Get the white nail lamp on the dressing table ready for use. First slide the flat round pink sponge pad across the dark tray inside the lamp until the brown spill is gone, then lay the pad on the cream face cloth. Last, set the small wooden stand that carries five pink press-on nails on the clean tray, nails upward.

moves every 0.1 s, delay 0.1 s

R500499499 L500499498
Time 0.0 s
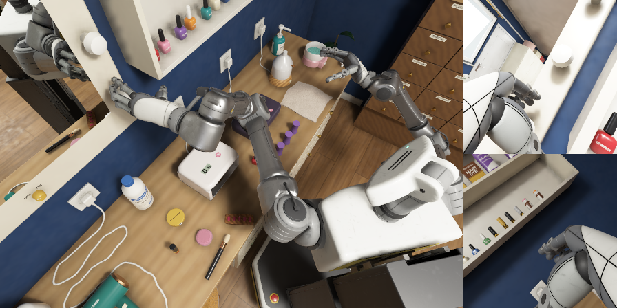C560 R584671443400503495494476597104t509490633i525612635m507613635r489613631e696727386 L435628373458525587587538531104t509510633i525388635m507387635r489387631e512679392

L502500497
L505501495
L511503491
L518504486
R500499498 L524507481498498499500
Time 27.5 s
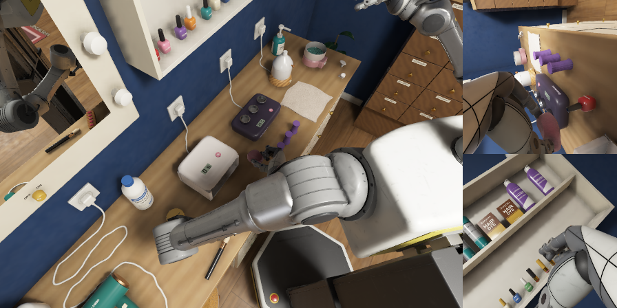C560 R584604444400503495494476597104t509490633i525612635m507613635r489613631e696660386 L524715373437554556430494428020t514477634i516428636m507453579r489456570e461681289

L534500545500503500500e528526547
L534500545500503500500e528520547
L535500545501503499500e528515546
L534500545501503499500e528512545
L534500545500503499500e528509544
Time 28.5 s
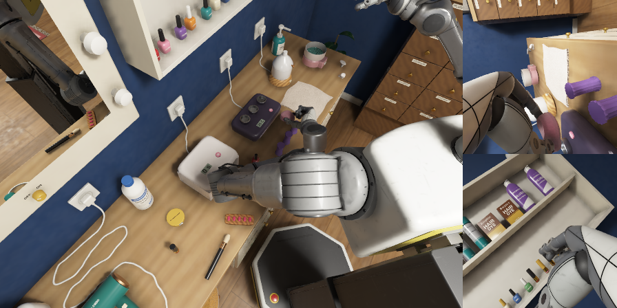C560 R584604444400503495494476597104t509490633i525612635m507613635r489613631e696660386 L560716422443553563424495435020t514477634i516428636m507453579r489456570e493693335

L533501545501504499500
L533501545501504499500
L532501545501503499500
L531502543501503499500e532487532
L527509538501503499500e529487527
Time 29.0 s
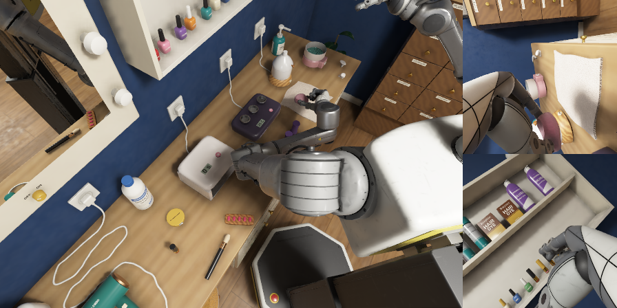C560 R584604444400503495494476597104t509490633i525612635m507613635r489613631e696660386 L578717446446553566421495439020t514477634i516428636m507453579r489456570e512689352

L523517533500503498500
L517527526
L513534520501502499500
L509536514
L507534510
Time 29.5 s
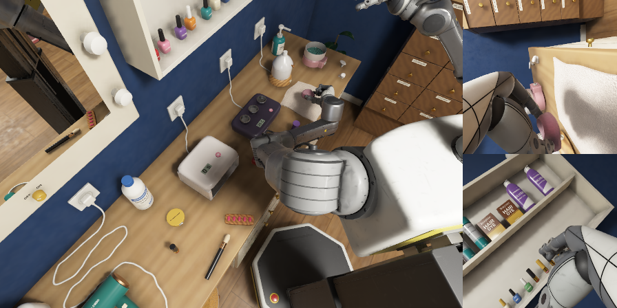C560 R584604444400503495494476597104t509490633i525612635m507613635r489613631e696660386 L588731460448553567419496441020t514477634i516428636m507453579r489456570e527686358

L503530506
L500525503500501499500
L498520500
L498515498
L499510498
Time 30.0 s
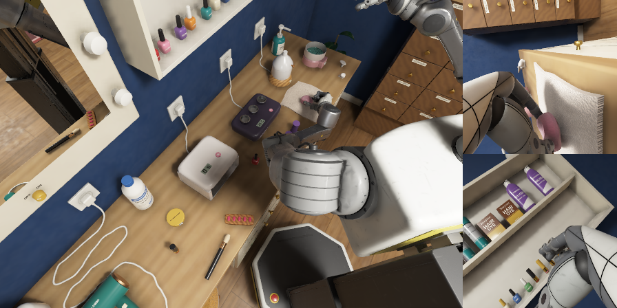C560 R584604444400503495494476597104t509490633i525612635m507613635r489613631e696660386 L589743462449553568419497441020t514477634i516428636m507453579r489456570e534687357

L499506498
L498503499
hold
hold
hold
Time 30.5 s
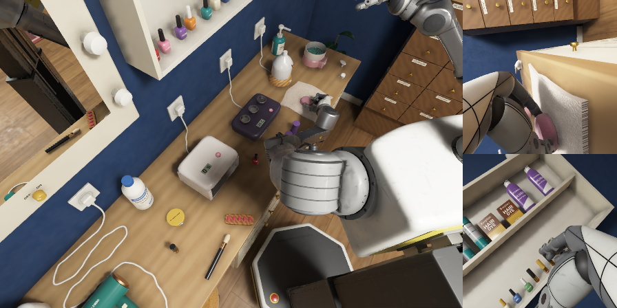C560 R584604444400503495494476597104t509490633i525612635m507613635r489613631e696660386 L589745462449553568419497442020t514477634i516428636m507453579r489456570e535687357

Lt500498500i500502500
Lt499507500i500490500m500500501r500501501
Lt498516500i500478500
Lt497517499i500477499
Lt498514499i500484499
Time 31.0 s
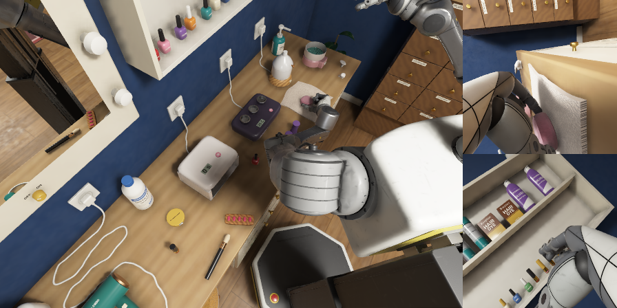C560 R584604444400503495494476597104t509490633i525612635m507613635r489613631e696660386 L589745462449553568419497442045t512491634i516408636m507453580r489457571e535687357

Lt499506499
Lt500501500i500498500
hold
hold
Li500501500
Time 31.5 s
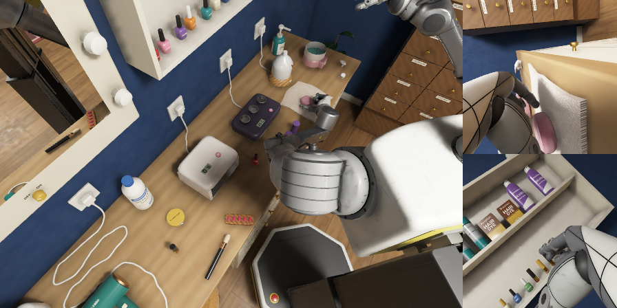C560 R584604444400503495494476597104t509490633i525612635m507613635r489613631e696660386 L589745462449553568419497442054t511497634i516401636m507453580r489457571e535687357

hold
hold
hold
hold
hold
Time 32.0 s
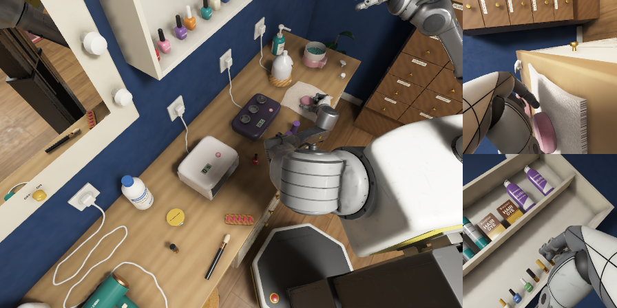C560 R584604444400503495494476597104t509490633i525612635m507613635r489613631e696660386 L589745462449553568419497442053t511497634i516402636m507453580r489457571e535687357

hold
hold
hold
L500497498
L500494498
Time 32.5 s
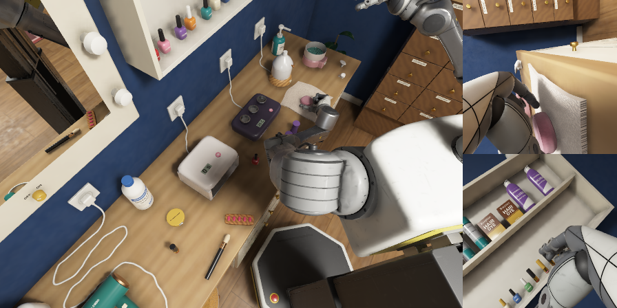C560 R584604444400503495494476597104t509490633i525612635m507613635r489613631e696660386 L589745462449553568419497442053t511497634i516402636m507453580r489457571e535687357

L501489497
L502482495
L504475492e490498503
L507468488500500500500
L510463484
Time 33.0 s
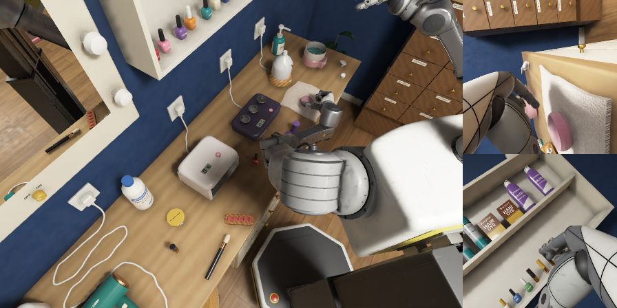C560 R584604444400503495494476597104t509490633i525612635m507613635r489613631e696660386 L591735459449553568419497442053t511497634i516402636m507453580r489457571e530687357

L514459480
L515460479
L514463479
L511471483e503497503
L507480488
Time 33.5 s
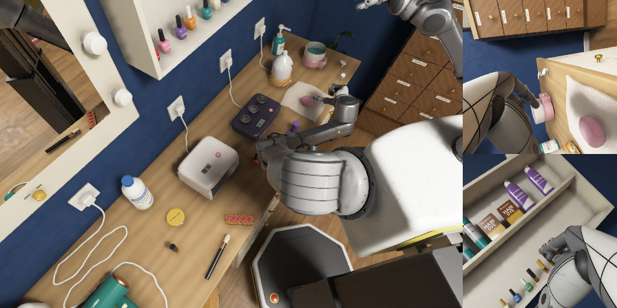C560 R584604443400503495494476597104t509490633i525612635m507613635r489613631e696660386 L598717450450553568418497442053t511497634i516402636m507453580r489457571e529687357

L504488493
hold
hold
hold
hold
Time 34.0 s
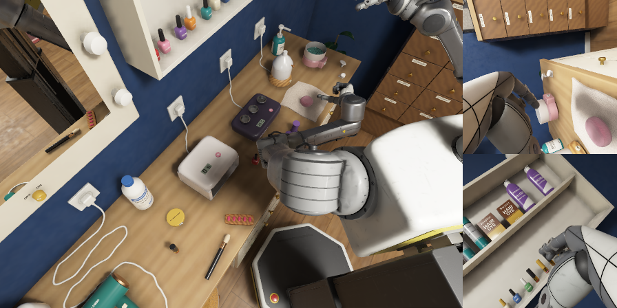C560 R584604444400503495494476597104t509490633i525612635m507613635r489613631e696660386 L600714448449553568419497442053t511497634i516402636m507453580r489457571e529687357

hold
L499498499
hold
hold
hold
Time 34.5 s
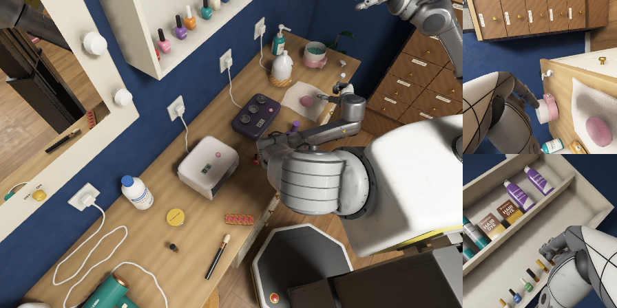C560 R584604444400503495494476597104t509490633i525612635m507613635r489613631e696660386 L600714448449553568419497442053t511497634i516402636m507453580r489457571e529687357

L495499494t500497500i500502500
L491500489500499500500t501496500i500505500
L484501480500497500500t501496500i500508500
L478500472500495500500t501496500i500503500
L471501464501494500500t501496500i500503500
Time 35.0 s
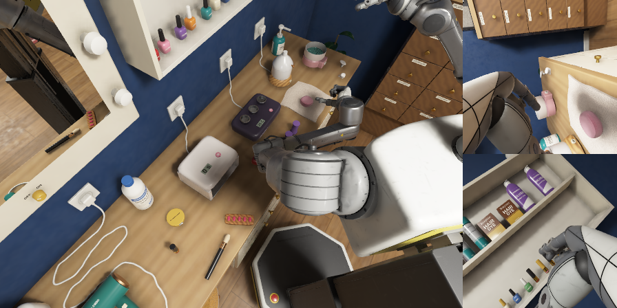C560 R584604444400503495494476597104t509490633i525612635m507613635r489613631e696660386 L594714441447553566421497439045t512492634i516408636m507453580r489457571e524691352

L467502459501493500500t499500500i500499500e475515473
L464503456500492500500t500491500i501510500m500500499r500500499e474514471
L464503456500492500500t500499500i500500499m500500501r500500501e475513469
L464503457501492500500t500497500i500503500r500500501e476513467
L464503456501492500500t500502500i500497500e476511466
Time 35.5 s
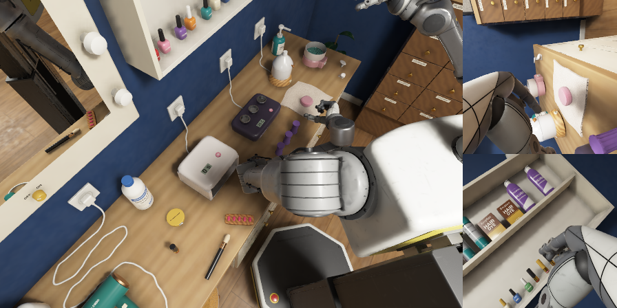C560 R584604444400503495494476597104t509490633i525612635m507613635r489613631e696660386 L576716419440553560428499430039t512487634i516412635m507453580r489457571e510698336

L464503456500492500500i500499500
L465502457500492500500
L464503456500492501500
L464503456500492501500e476502464
L464503456501493500500e475500464
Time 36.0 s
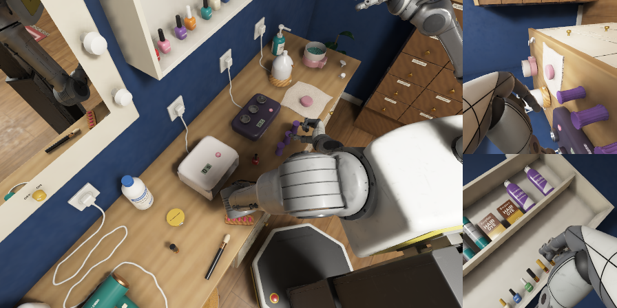C560 R584604443400503495494476597104t509490633i525612635m507613635r489613631e696660386 L557717396434554552438499422040t512488634i516411635m507453581r489457572e497701316

L465503457501492500500e476498462
L465504456500492500500e478497461
L466504455500491500500e480494460
L468505454501490500500e483494459
L471506453501489501500e488494459
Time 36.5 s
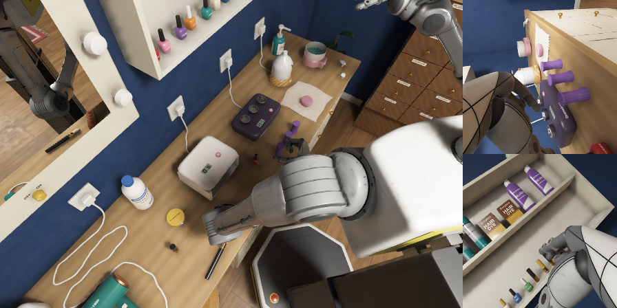C560 R584604443400503495494476597104t509490633i525612635m507613635r489613631e696660386 L540719373428554543449501414040t512488634i516411635m507453581r489457572e485699295

L474507452500488501500e492495459
L475508451500487500500e495494459
L476509451501486500500e496492459
L476509450501486500500e496490460
L477509451501487500500e500488452
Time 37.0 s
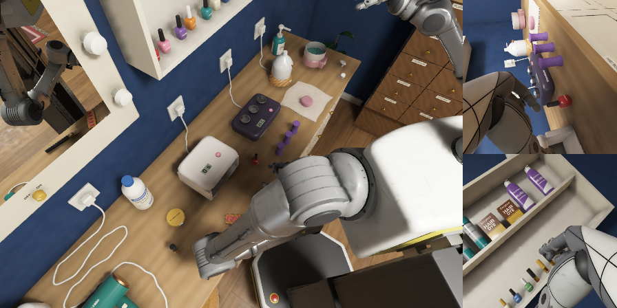C560 R584604443400503495494476597104t509490633i525612635m507613635r489613631e696660386 L527724348421555527469502405040t512488634i516411635m507453581r489457572e481694273

L478509452501487500500e504486447
L479509454500487500500e505485452
L481508457500488500500e507483454
L485508464500490500500e507486462
L489506470501492500500
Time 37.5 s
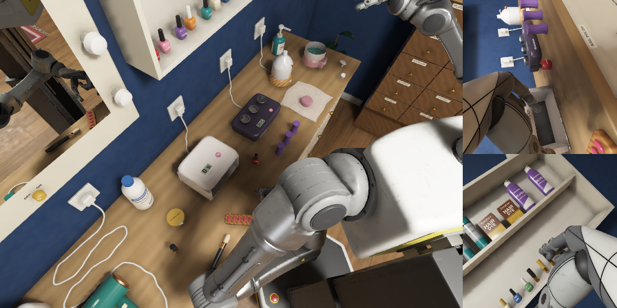C560 R584604443400503495494476597104t509490633i525612635m507613635r489613631e696660386 L516728325418556510490503401040t512488634i516411635m507453581r489457572e484686249

L492504480501495500500
L495503488500497500500
L497502494
hold
hold
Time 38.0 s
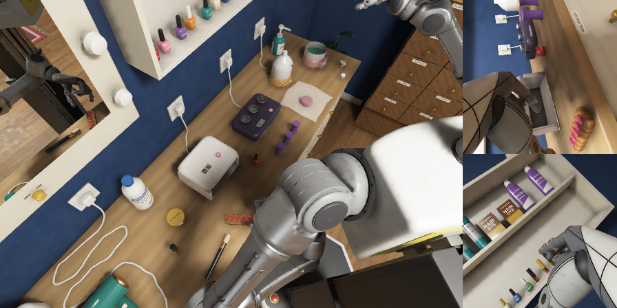C560 R584604444400503495494476597104t509490633i525612635m507613635r489613631e696660386 L514730319417556506495503400040t512488634i516411635m507453581r489457572e483683244

hold
hold
hold
L501500499
hold
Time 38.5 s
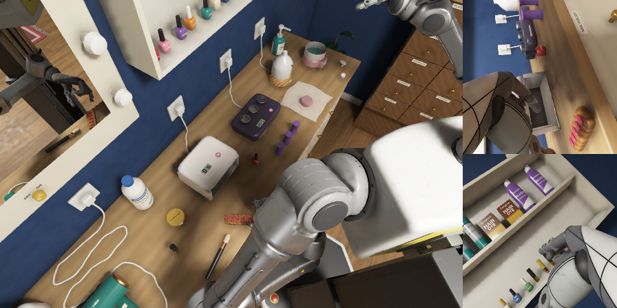C560 R584604443400503495494476597104t509490633i525612635m507613635r489613631e696660386 L514730319417556506495503400040t512488634i516411635m507453581r489457572e484684244

hold
hold
L499503500
L497508500
L494515499
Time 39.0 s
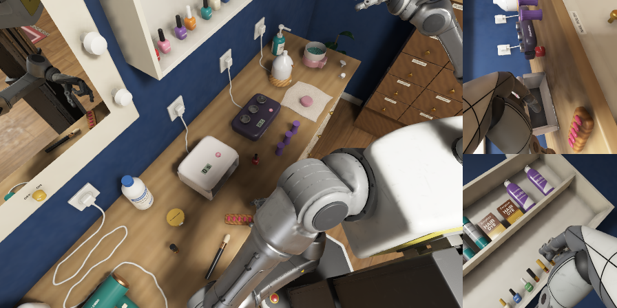C560 R584604443400503495494476597104t509490633i525612635m507613635r489613631e696660386 L513731319417556506495503400040t512488634i516411635m507453581r489457572e484684245

L491520499
L491522499
L492521500
L495518499
L497515499e499503506
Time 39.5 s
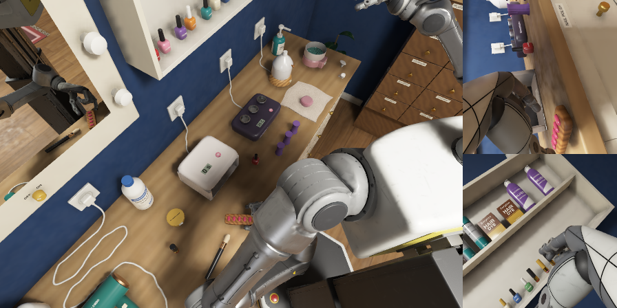C560 R584604443400503495494476597104t509490633i525612635m507613635r489613631e696660386 L509742319417556506495503400040t512488634i516411635m507453581r489457572e482684246

L499512499
L499511499
L500508499
L500505500
hold
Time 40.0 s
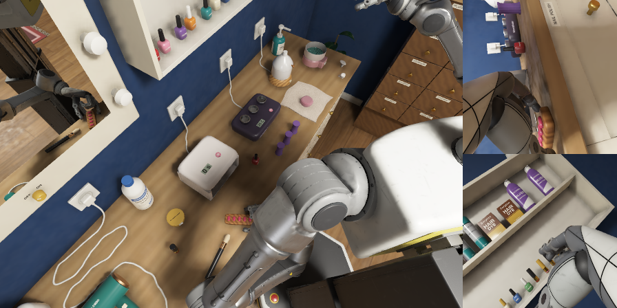C560 R584604443400503495494476597104t509490633i525612635m507613635r489613631e696660386 L509747319417556506495504400040t512488634i516411635m507453581r489457572e483685247

L500500499
hold
hold
Li500502500
Lt501497500i500505500
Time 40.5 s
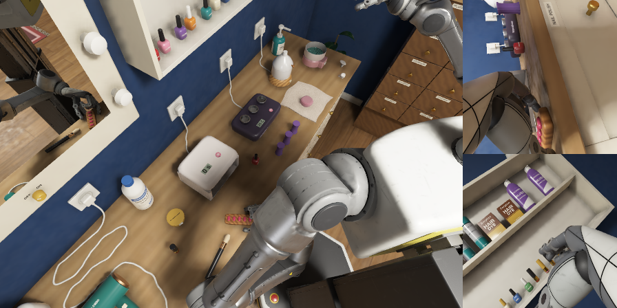C560 R584604443400503495494476597104t509490633i525612635m507613635r489613631e696660386 L509747319417556506495503400040t512488634i516411635m507453581r489457572e483685247

Lt501493500i500508500
Lt502491500i500510500
Lt501492500i500511500
Lt501493500i500511500
Lt501492500i500505500
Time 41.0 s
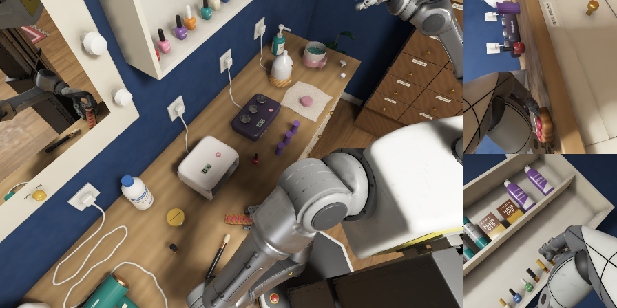C560 R584604443400503495494476597104t509490633i525612635m507613635r489613631e696660386 L509747319417556506495503400022t514478634i516426636m507453581r489457572e483685247

Lt500501500i500501500
Lt500496499i501507498m500500499r500500499
Lt501489497i502514496m500500496r500500497
Lt501484496i502517495
Lt501484497m500500496r500500497
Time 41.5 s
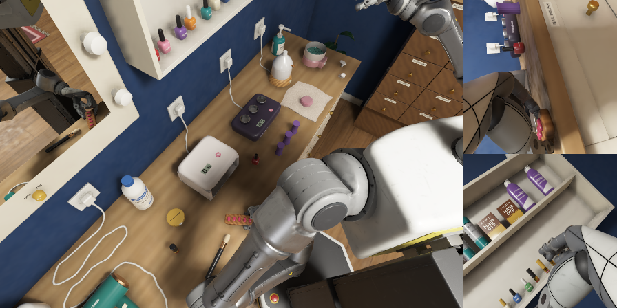C560 R584604443400503495494476597104t509490633i525612635m507613635r489613631e696660386 L509747319417556506495503400021t514477634i517428635m507453577r489457569e483685247

Lt501483497i502517496m500500497r500500497
Lt501483497m500500497r500500497
Lt501483496m500500497r500500497
Lt501483496m500500497r500499497
L500498499t501483496m500500497r500499497
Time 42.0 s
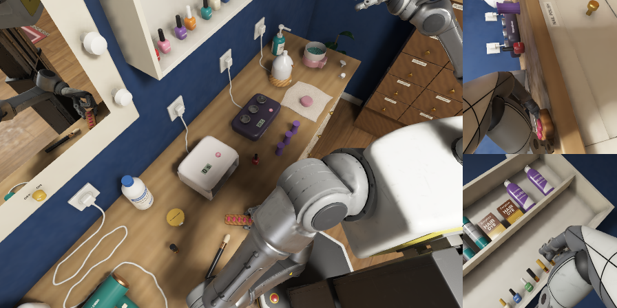C560 R584604443400503495494476597104t509490633i525612635m507613635r489613631e696660386 L509747319417556506495503400020t514477634i516428636m507453572r489456564e483685247

L500496499t501483496m500500497r500499497
L499492501t501483496m500499497r500499498
L499489503500502500500t501483496r500499498
L497489509500506501500t501483496r500499499
L495490515501510501500t501483496r500498499
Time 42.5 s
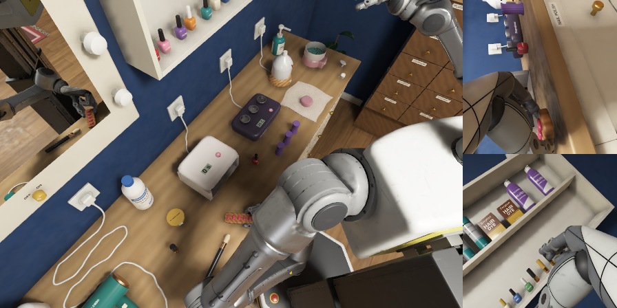C560 R584604443400503495494476597104t509490633i525612635m507613635r489613631e696660386 L508743321417556509492503400021t514477634i516428636m507452568r489455561e480683248

L491493522501515500500t501483496
L489496527500518500500t501483496e466484524
L488498531500519501500t501483496e464482528
L488498531500519501500t501483496
L489498528500518500500t501483497
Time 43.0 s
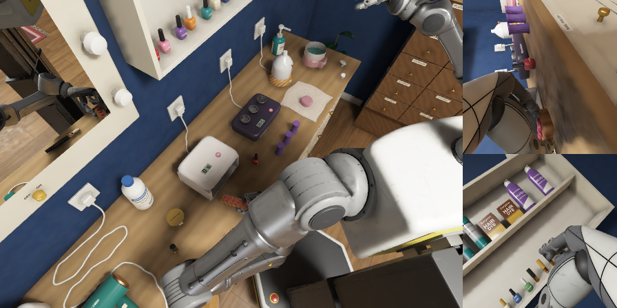C560 R584604444400503495494476597104t509490633i525612635m507613635r489613631e696660386 L503741336423554533462503407021t514477634i516428636m507452568r489453560e465676259

L491498523500516500500t501483497
L493498516501512500500t501483496
L496499510501507499500t501483496
L498499504500503499500t501483496
Lt501483496
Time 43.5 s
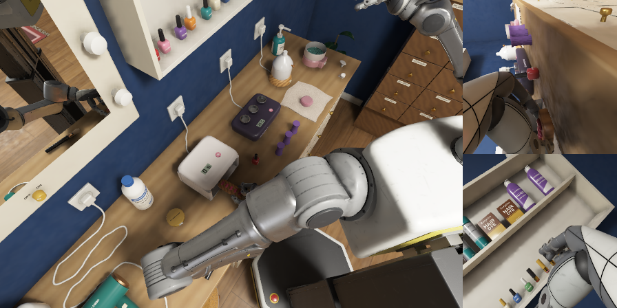C560 R584604443400503495494476597104t509490633i525612635m507613635r489613631e696660386 L500741345430554547446504416021t514477634i516428636m507452568r489453560e456669265

Lt501483496
Lt501483496
Lt501483496
L498500502500501500500t501483496
L495501504500503500500t501483496
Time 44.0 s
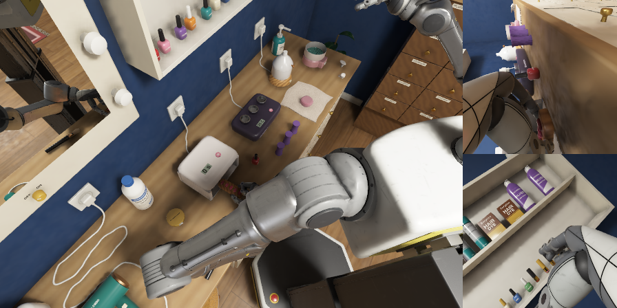C560 R584604443400503495494476597104t509490633i525612635m507613635r489613631e696660386 L500741345431555547446503416021t514477634i516428636m507452568r489453560e456668265

L491501509501505501500t501483496
L486501512501506501500t501483496
L483502515500507500500t500483496
L481502516500508500500t500483497e485483517
L482502515501507501500t500483497e487485517
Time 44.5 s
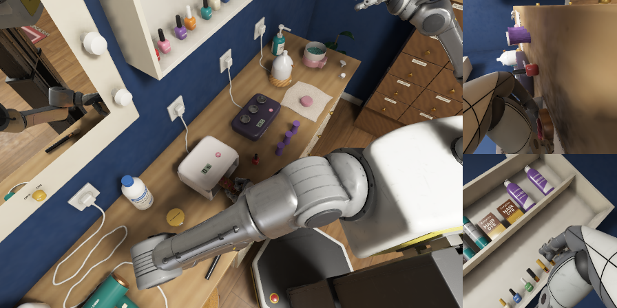C560 R584604443400503495494476597104t509490633i525612635m507613635r489613631e696660386 L493742352436554555437504423021t514477634i516428636m507452568r489453560e450662271

L483503514501506501500t500483496
L486503512t500483496
L487503509500502500500t500483496
L488502508t500483496
L489502507501500501500t500483496
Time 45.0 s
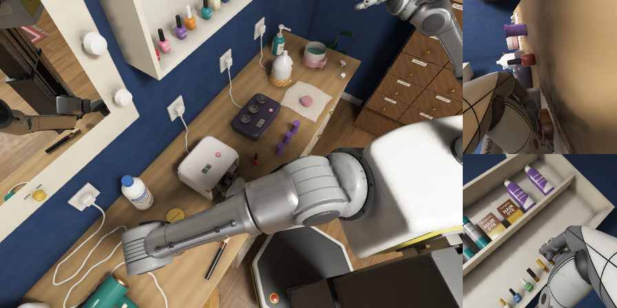C560 R584604443400503495494476597104t509490633i525612635m507613635r489613631e696660386 L485744359439553559432504427021t514477634i516428636m507452568r489453560e447658276

L490502506t500483496
L492503505t500483496
L494502504t500483496
L496502503t500483496
L497501502t500483496
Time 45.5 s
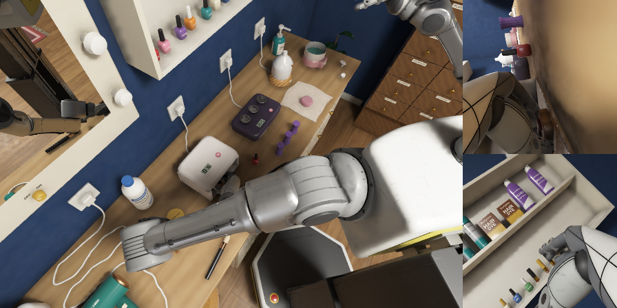C560 R584604443400503495494476597104t509490633i525612635m507613635r489613631e696660386 L481746362438552559432504426021t514477634i516428636m507452568r489453560e446658277

Lt500483496
Lt500483496
Lt500483496
Lt500483496
Lt500483496
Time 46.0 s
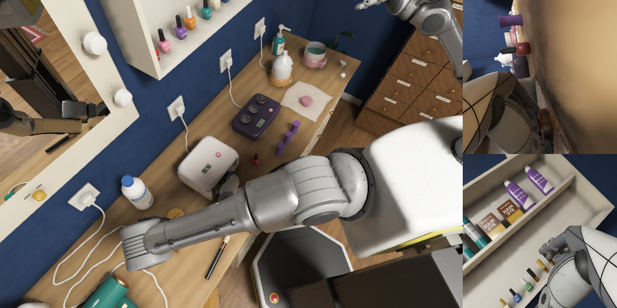C560 R584604443400503495494476597104t509490633i525612635m507613635r489613631e696660386 L481746362438552559432504426021t514477634i516428636m507452568r489453560e446658278

L500500500t500487497i502513496
Lt500496499i501504499
Lt500501500i500499500
hold
Li500499500
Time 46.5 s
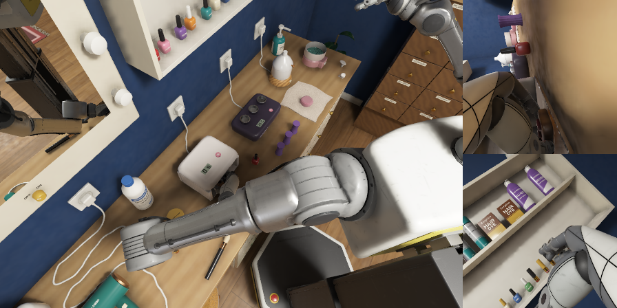C560 R584604443400503495494476597104t509490633i525612635m507613635r489613631e696660386 L480746362438552559432504426024t514479634i516427636m507452568r489453560e446658278

L500499499t500501500
Lt500503500i500497500
Lt499506500i500491500m500501503r500502503
Li500490500m500500506r500503506
Lt500502500i500494500m499500506r500503507
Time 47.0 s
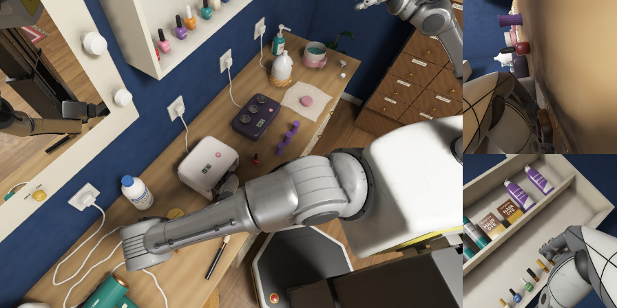C560 R584604443400503495494476597104t509490633i525612635m507613635r489613631e696660386 L480746362438552559432504426033t513484634i516418636m507453572r489455563e446657278

Lt500499500m499500507r500501506
Lt500498500m500501506r500500505
Lr500500502
Lm500500502r500500502
Lr500500502
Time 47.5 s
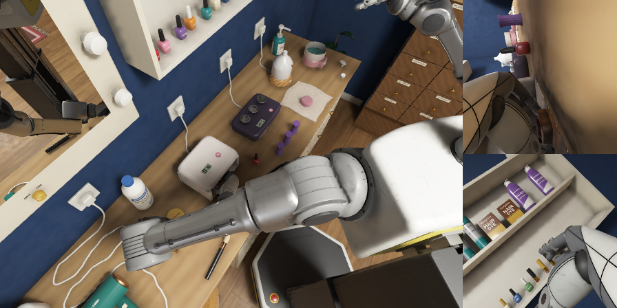C560 R584604443400503495494476597104t509490633i525612635m507613635r489613631e696660386 L480746362438552559432504426032t513482634i516416636m507453580r489456570e446657278

hold
hold
L502498498t500503500i500496500r500500501
L505498497t499507500i500493500
L508497495t498510500i500490500
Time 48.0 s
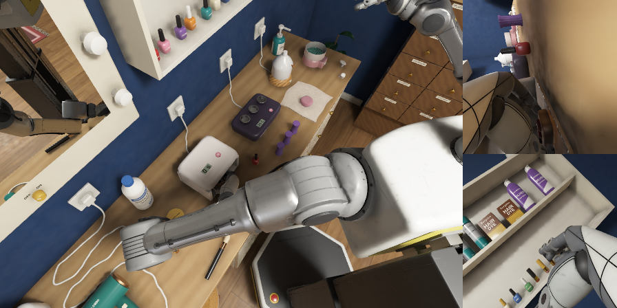C560 R584604443400503495494476597104t509490633i525612635m507613635r489613631e696660386 L481746362438551559432504426037t513485634i516412636m507453580r489456572e446658277

L511496492t498510500i500490500r500500499
L514494490
L517492488
L519487486499500500500
L521483485499500499500
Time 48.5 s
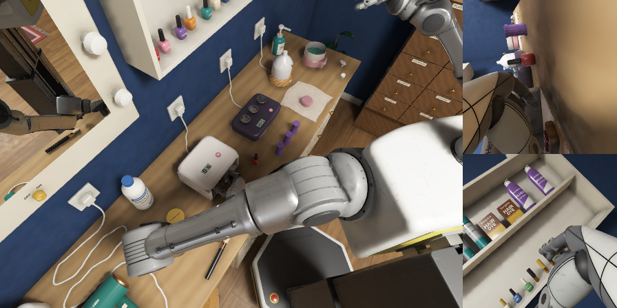C560 R584604443400503495494476597104t509490633i525612635m507613635r489613631e696660386 L488742357438552559432503426052t511495634i516403636m507453580r489456572e447658274

L524477483499500498500e499495493
L526472482499500498500
L525468483498501498500
L523464484498501497500
L519459486497500497500
